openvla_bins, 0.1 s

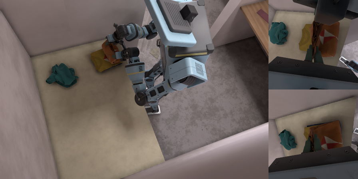R -197 -338 1745, -58 25 77, 75 -21 63, 8. L -144 -242 1718, -63 1 77, 75 -22 62, 7. Base. Camera 1670, 11 -36 -93

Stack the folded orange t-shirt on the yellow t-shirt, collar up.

123 131 131 130 133 126 15 122 131 131 130 134 124 13 128 128 128
